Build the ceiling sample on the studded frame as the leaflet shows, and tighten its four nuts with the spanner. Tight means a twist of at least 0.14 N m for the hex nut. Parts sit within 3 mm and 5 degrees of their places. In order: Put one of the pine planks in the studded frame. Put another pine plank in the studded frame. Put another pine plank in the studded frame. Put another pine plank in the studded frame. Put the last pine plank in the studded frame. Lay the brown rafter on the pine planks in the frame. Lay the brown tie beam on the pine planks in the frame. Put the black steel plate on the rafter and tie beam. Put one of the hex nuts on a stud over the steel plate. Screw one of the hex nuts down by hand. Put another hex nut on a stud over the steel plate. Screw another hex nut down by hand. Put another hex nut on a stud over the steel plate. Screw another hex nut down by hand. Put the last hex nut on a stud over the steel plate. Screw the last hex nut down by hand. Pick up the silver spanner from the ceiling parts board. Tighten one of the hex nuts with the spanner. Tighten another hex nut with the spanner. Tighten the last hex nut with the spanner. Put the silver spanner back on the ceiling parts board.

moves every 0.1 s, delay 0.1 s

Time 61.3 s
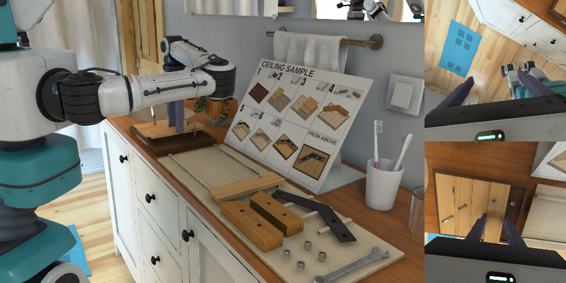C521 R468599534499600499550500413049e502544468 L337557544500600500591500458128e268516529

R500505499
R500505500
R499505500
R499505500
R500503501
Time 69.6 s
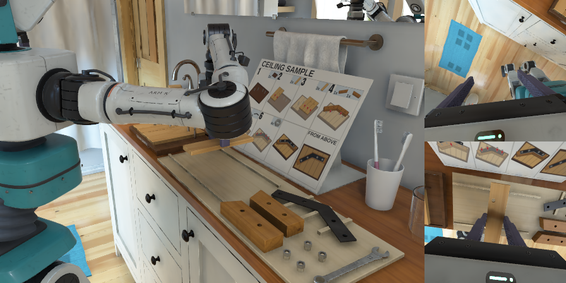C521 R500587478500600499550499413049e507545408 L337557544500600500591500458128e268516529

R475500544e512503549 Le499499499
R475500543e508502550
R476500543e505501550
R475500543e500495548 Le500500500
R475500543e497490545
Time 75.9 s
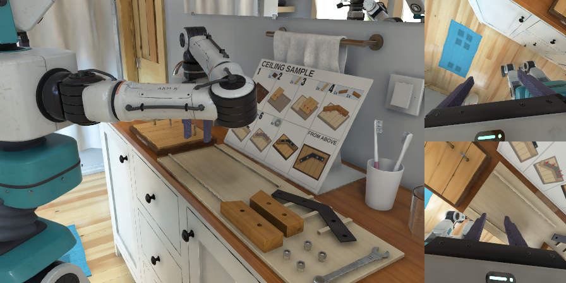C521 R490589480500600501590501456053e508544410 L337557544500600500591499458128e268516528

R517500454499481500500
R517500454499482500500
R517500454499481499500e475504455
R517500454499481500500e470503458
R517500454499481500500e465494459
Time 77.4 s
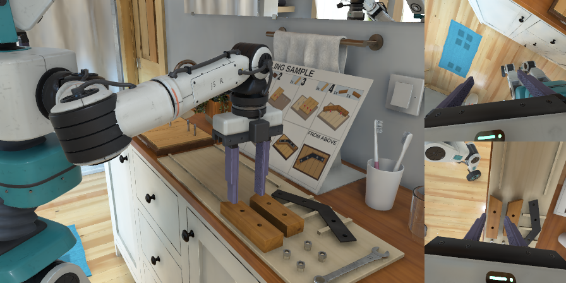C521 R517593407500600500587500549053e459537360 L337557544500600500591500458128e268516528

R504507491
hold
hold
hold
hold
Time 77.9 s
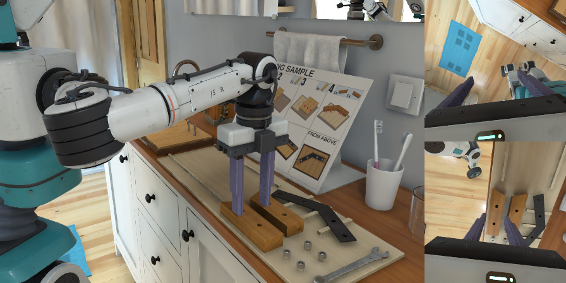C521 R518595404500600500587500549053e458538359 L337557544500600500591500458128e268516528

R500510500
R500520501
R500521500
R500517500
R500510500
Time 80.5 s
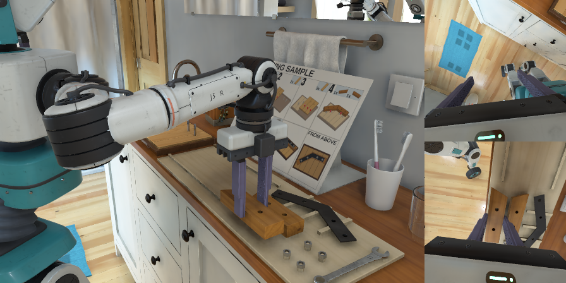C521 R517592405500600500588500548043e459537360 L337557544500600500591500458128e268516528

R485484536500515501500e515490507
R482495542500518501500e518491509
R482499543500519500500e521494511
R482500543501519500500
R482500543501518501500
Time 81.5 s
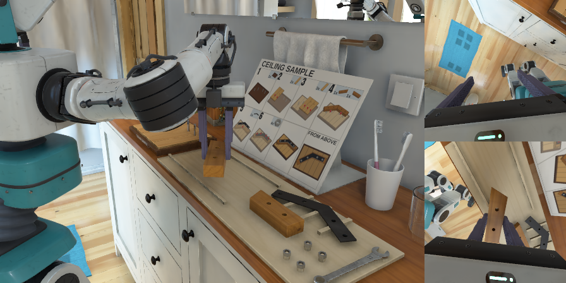C521 R499585449501600499599499484043e488531379 L337557544500600500591500458128e268516528

R482500543501519501500
R482500543500519500500
R482500542500519500500
R482500543501519500500
R482500543501519500500e519528566
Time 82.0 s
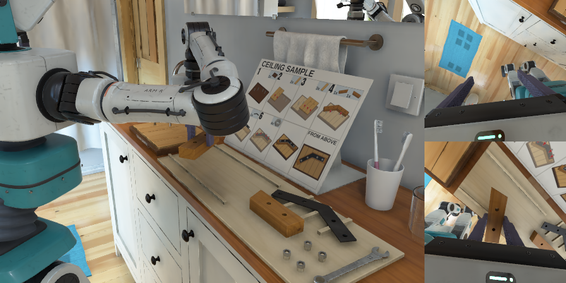C521 R489585473500600500587499450043e508547409 L337557544500600500591500458128e268516528

R482500543500519500500e512516561
R481500543500519500500e506502555
R481500543501519500500e502498549
R481499543502519500500e499493544
R481500543501519501500e497485540
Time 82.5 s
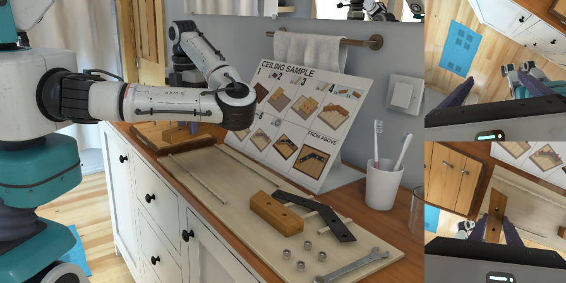C521 R479585497500600499563499422043e511549440 L337557544500600500591500458128e268516528

R482500543501518501500e494479537 Le499500500
R482500542501518500500e492477534
R482499542501519500500e489475534
R482499543501519500500e486482536
R482500543502519500500
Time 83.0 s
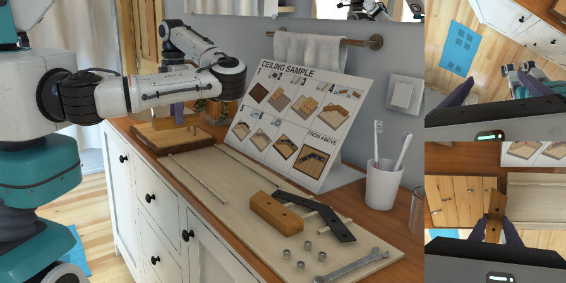C521 R469585520500600498531498405043e505538462 L337557544500600500591500458128e268516528

R481500543502519500500
R481500543501518501500
R482500543501518501500
R482501542501518500500
R483500540501518500500
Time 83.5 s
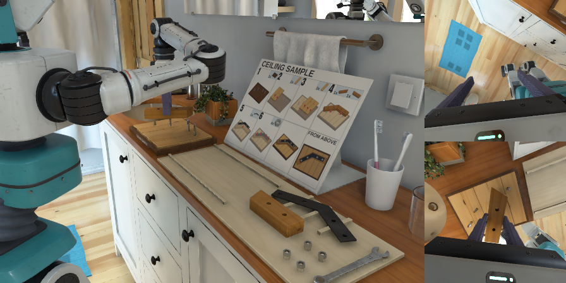C521 R459585544500600499496499400043e492535482 L337557544500600500591500458128e268516528

R484501536501516500500
R489506525501511500500
R494510514501506500500
R498508506
R500503502501501501500
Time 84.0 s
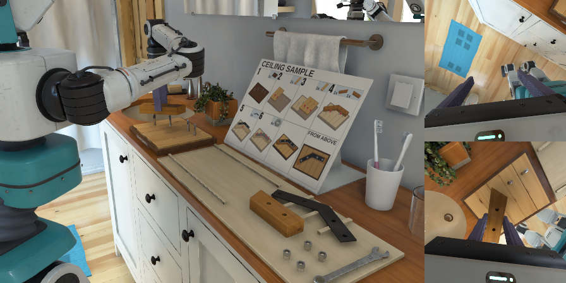C521 R453588558500600499474499403043e483536492 L337557544500600500591500458128e268516528

hold
hold
hold
R500501500
R500502501
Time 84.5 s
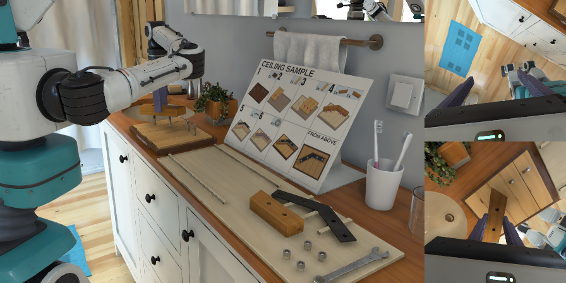C521 R453588558500600500474500403043e483536491 L337557544500600500591500458128e268516528

R500503501
R500505500
R500506500
R501505500
R500505500
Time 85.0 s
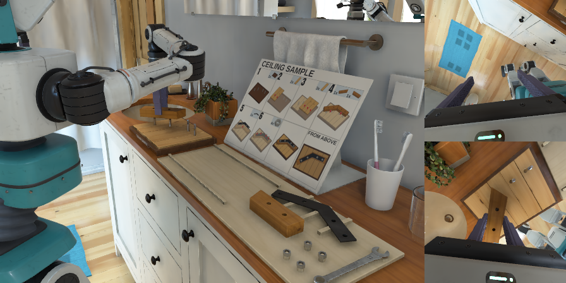C521 R453591559500600500474500403043e483538491 L337557544500600500591500458128e268516528

R500505500
R500505500e501499499
R500505500
R500505500
R500505500
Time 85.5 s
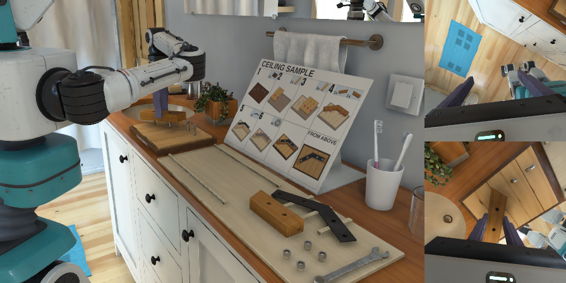C521 R453594559500600500474500403043e484538491 L337557544500600500591500458128e268516528

R500505500
R500505499
R500505499
R500505500
R500505500
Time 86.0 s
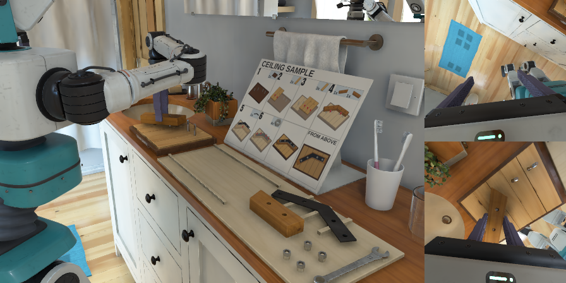C521 R453597559500600500474500403043e484540491 L337557544500600500591500458128e268516528

R499505500
R499505500
R500505500
hold
hold
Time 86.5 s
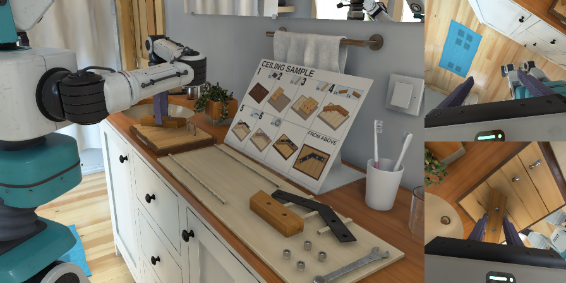C521 R453599559500600500474500403043e484541491 L337557544500600500591500458128e268516528

hold
R500502500500500500510
R500502500500500500508
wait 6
R501500500
hold
R500494500
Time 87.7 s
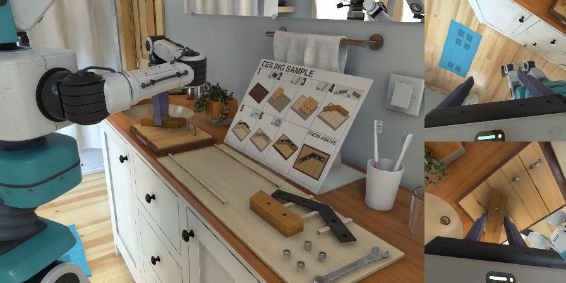C521 R453600559500600500474500403051e484541491 L337557544500600500591500458128e268516528

R500484500
R502477496500497500500
R506475488500494500500
R512481478500490500503
R517492469500485500500e524496475
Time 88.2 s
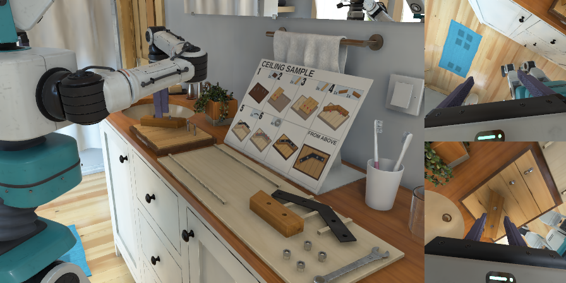C521 R455590555500600500480500402051e488537487 L337557544500600500591500458128e268516528

R519499464499482500500
R520500463499482500500
R520500464499482500500
R520501463499482500500
R520500463499482500500
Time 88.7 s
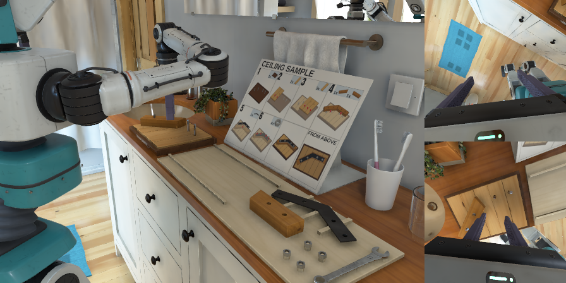C521 R465589535500600501514501401054e502539469 L337557544500600500591499458128e268516528

R520500463499483500500
R519501463499483500500
R519500464499482500500
R520500464499482500500
R520500463499482500500
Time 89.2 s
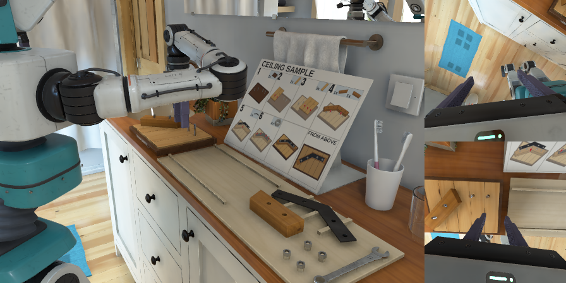C521 R476589515500600501546501411054e509541447 L337557544500600500591499458128e268516528

R520500464499482500500e506501458
R520500464499483500500e503500459
R520500464499483500500
R520500464499482500500
R520500463499482500500
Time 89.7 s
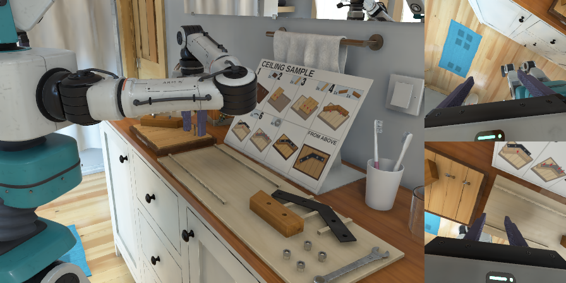C521 R487589495500600501573501432054e511543424 L337557544500600500591499458128e268516528

R520500463499482500500
R520500463499482500500
R520500464499482500500
R519500464499482500500
R519500464499482500500
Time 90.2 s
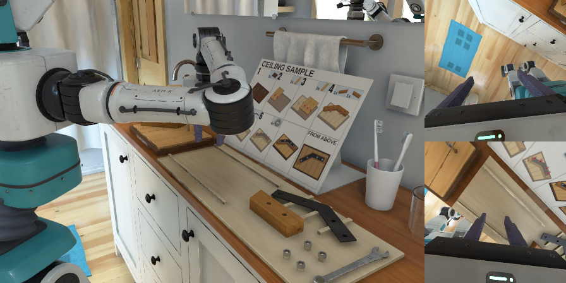C521 R498589474500600500592501461054e504544401 L337557544500600500591499458128e268516528

R520500464500482499500
R521500463500483499500e482504468
R520500463499482500500e481505470
R520500464499482500500e480502474
R520500464500482500500e478494473 Le501499500
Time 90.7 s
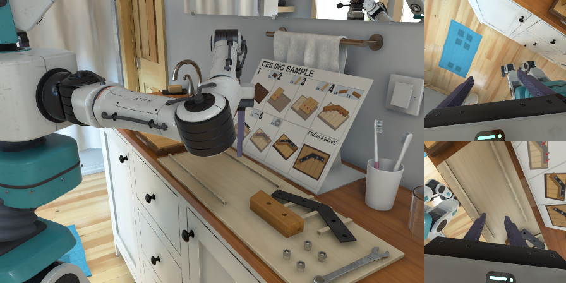C521 R509589454500600500600501495054e493546383 L337557544500600500591500458128e268516528

R520500463500482499500e476489475
R519500463499482499500e476486477
R520500464499482499500e477481481
R520500464500482500500e477480483
R520500463500482500500e480484487
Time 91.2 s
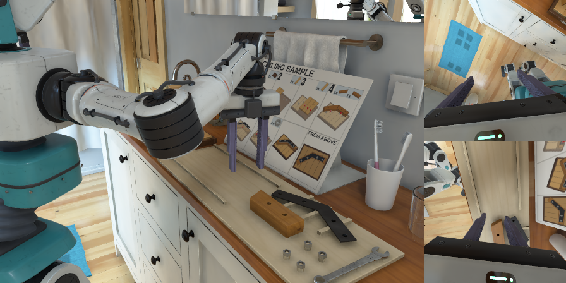C521 R520589434500600500596500528054e480537371 L337557544500600500591500458128e268516528

R520503463500484499500e482490489
R520509465500487499500e486498491
R517513470499492499500e491501494
R511513479499496500500e493502495
R506509488e496502497
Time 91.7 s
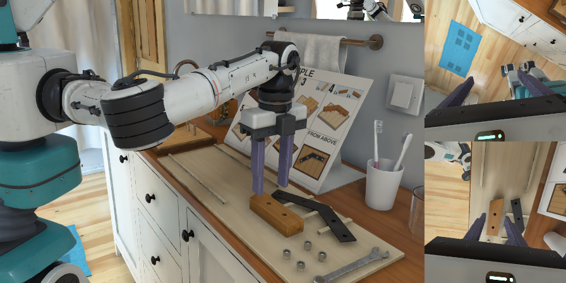C521 R530593415500600500587500550054e474535367 L337557544500600500591500458128e268516528

R503504495
hold
hold
hold
hold
R500510500
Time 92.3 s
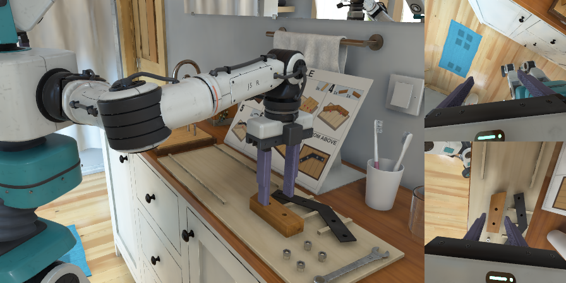C521 R531595413500600500586500550054e473536366 L337557544500600500591500458128e268516528

R500520500
R500521500500501500500
R500516500
R500509500
hold
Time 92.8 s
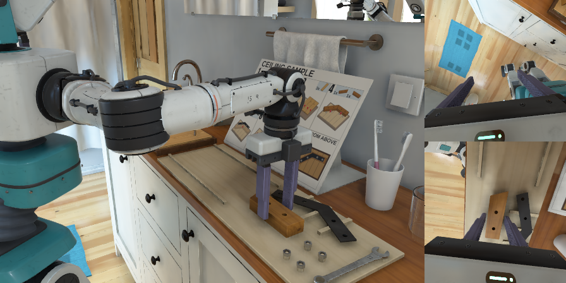C521 R531604413500600500587500550054e473536366 L337557544500600500591500458128e268516528

hold
R500500500500500499460
R500500500500500500460
R500500500500500500460
hold
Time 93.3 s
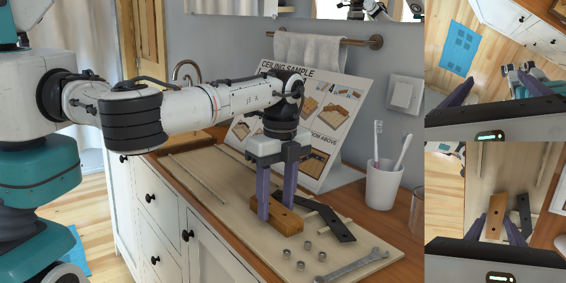C521 R531604413500600500587500550044e473536366 L337557544500600500591500458128e268516528

R500500500500500500460
R500500500500500500490
R500500500500500500490
R500500500500500500490
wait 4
R500489500
R500476500
R498465504
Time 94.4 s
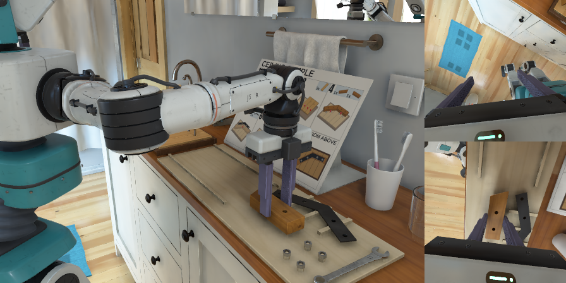C521 R531599413500600500587500550043e473535366 L337557544500600500591500458128e268516528

R495460511
R489469527e509487508
R483483542e515489512
R480494548
R480499550
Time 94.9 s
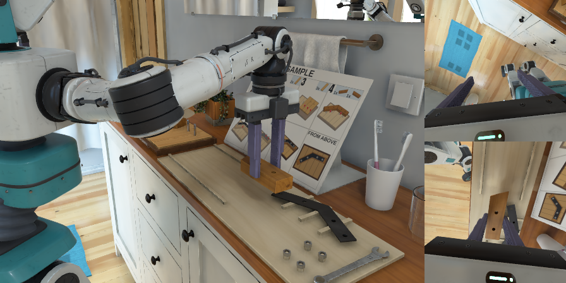C521 R525585430501600499587500550043e479531371 L337557544500600500591500458128e268516528

R480500550
R479500550
R479500550
R479500550
R479500550
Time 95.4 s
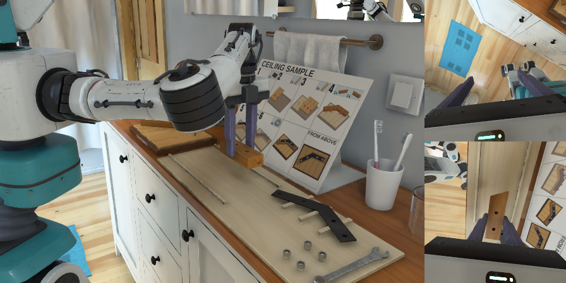C521 R513585458500600499587500550043e496536387 L337557544500600500591500458128e268516528

R479500550
R479500550
R480500550
R480500550e517519559
R479500550e510511557
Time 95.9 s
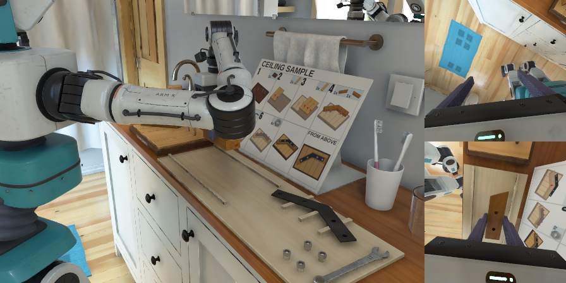C521 R502586485500600499587501550043e510549418 L337557544500600500591500458128e268516528

R479499550e505505556
R479500550e501498551
R479500550e498489547
R479500551e495484545
R479500550e491480542 Le499499499
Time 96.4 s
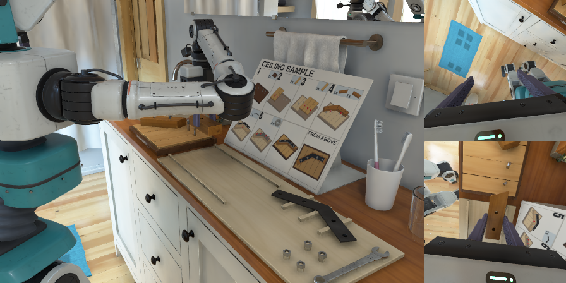C521 R490585513500600499587501550043e510546447 L337557544500600500591500458128e268516528

R479500549e488477541
R481500547e486476536
R483500542e485484533
R488505530e489497523
R493510517e494502512
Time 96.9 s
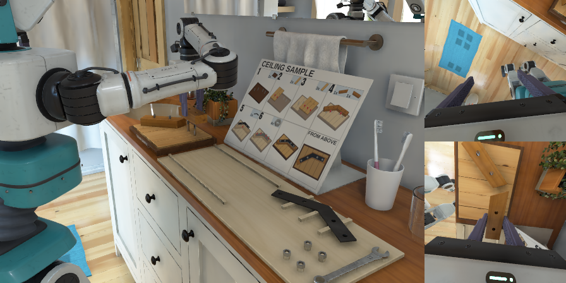C521 R481586536500600499587500550043e502537467 L337557545500600500591500458128e268515528

R498508507
hold
R500500500
hold
hold
R500501500
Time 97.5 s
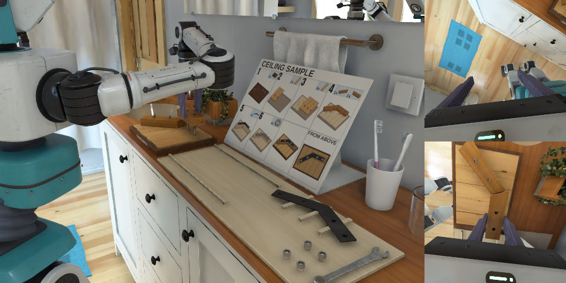C521 R480588538500600500587500550043e502537468 L337557544500600500591500458128e268516528

R500503500
R500504500
R500505500
R501505500
R501505499
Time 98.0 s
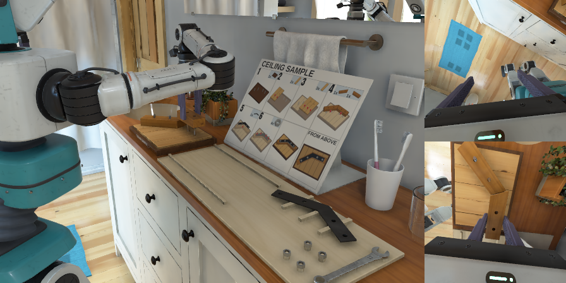C521 R480590538500600500587500550043e502539468 L337557544500600500591500458128e268516528

R500505499
R500505500
R500504500
R500504500
R500505500
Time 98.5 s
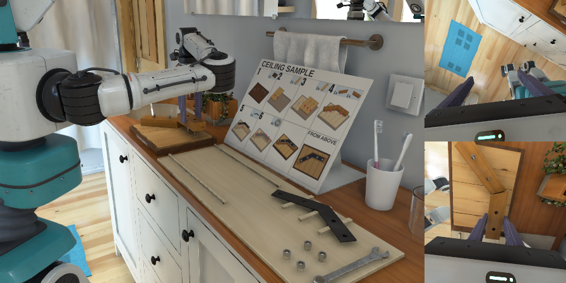C521 R480593538500600500587500550043e502540468 L337557544500600500591500458128e268516528

R500505500
R500504500
R500504500
R500504500
R500504500
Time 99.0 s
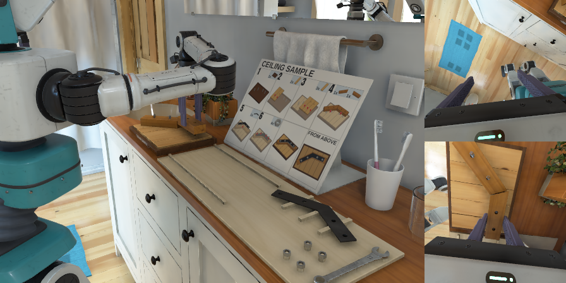C521 R480596538500600500587500550043e502541468 L337557544500600500591500458128e268516528

R500505500
R499505500
R499504500
R500504500
R500504500
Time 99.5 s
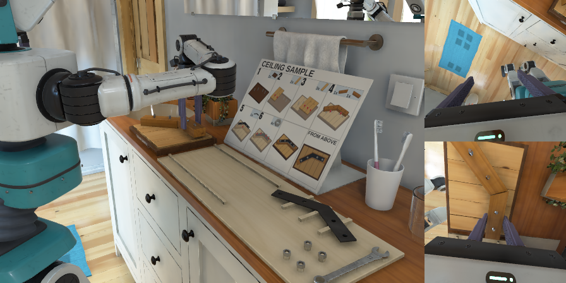C521 R480598538500600500587500550043e502542468 L337557544500600500591500458128e268516528

R500504500
hold
hold
R500502500500500500510
R500502500500500500508
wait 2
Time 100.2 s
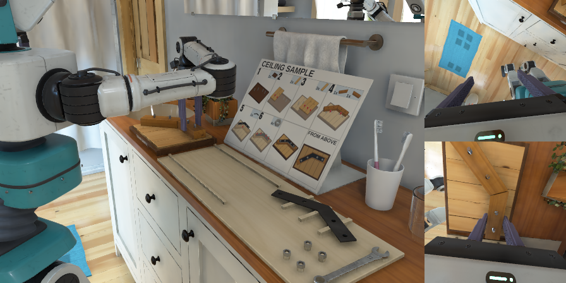C521 R480599538500600500587500550043e502543468 L337557544500600500591500458128e268516528

hold
R500500500
R500493500
R500483500
R503477494
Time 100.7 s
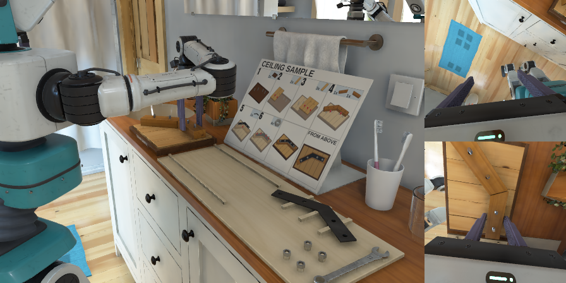C521 R480596538500600500587500550051e502542468 L337557544500600500591500458128e268516528

R510476484500501500500
R519482472500503500493
R525491462500504500500e515497461
R528498457500504500500e515500453
R529500455500504500500
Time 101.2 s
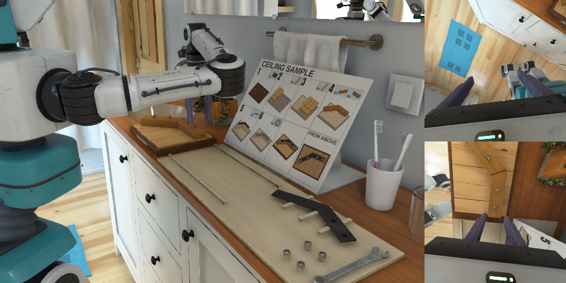C521 R491589522500600501589499545044e509539451 L337557544500600500591499458128e268516528

R529500455499504500500
R528500456499504500500
R528500456499504500500
R529501455499505500500
R529501455499505500500
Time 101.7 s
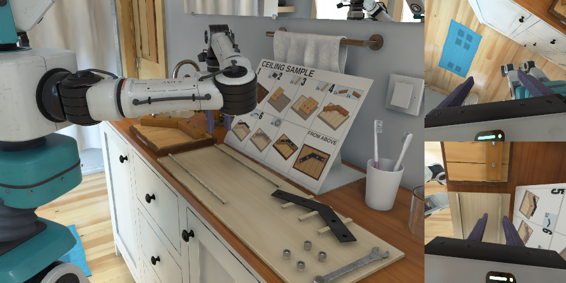C521 R507589497500600501593499538044e511542424 L337557544500600500591499458128e268516528

R529500456499504500500
R529500456499504500500
R529500456499504500500
R529500455500504500500
R528500455500505500500
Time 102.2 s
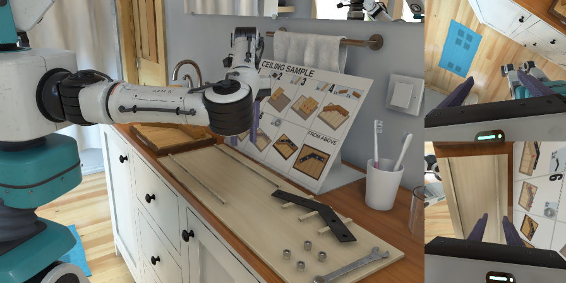C521 R523589472500600501595500530044e505544402 L337557544500600500591499458128e268516528

R528500455499505500500
R529500456499504500500
R529500456499504499500e488505479 Le500500500
R529500456500504499500e489506482
R529500456500504500500
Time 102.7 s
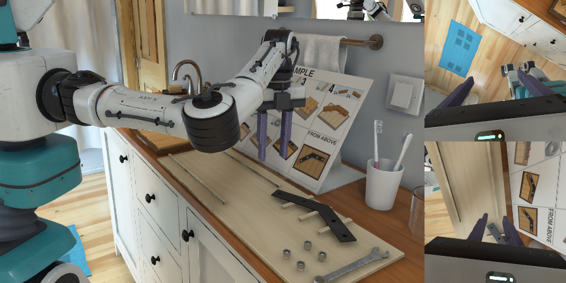C521 R538589448500600501598500522044e498546389 L337557544500600500591500458128e268516528

R529500455499505500500
R528501456499505499500
R529503456499504499500
R527509459499503499500
R523518465500502499500
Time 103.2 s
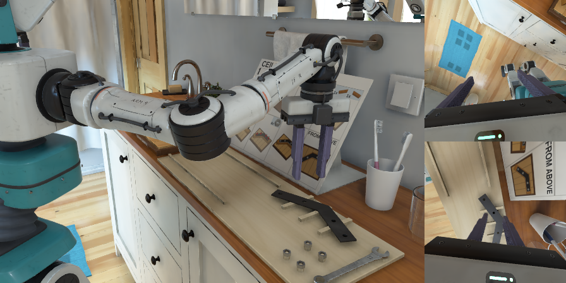C521 R554591423499600500599501514044e494546384 L337557544500600500591500458128e268516528

R518521473
R512519482499501499500
R507513491
hold
R500501500
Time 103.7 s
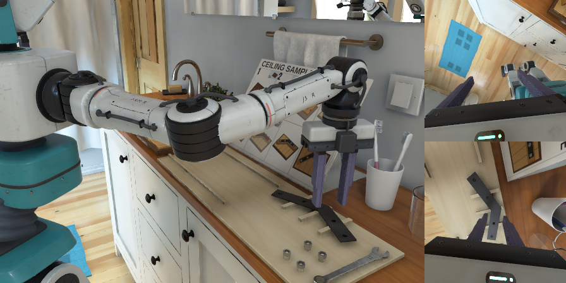C521 R560599414500600500599500513044e493546383 L337557544500600500591500458128e268516528

hold
hold
R501507500
R500514500
R500515499
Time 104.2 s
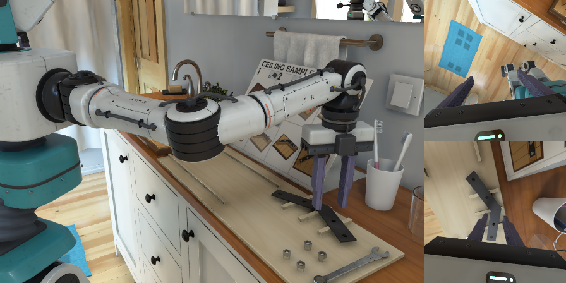C521 R560602414500600500599500513044e493546382 L337557544500600500591500458128e268516528

R500512500
R499506500
hold
hold
R500501500500500500460
R500501500500500500460
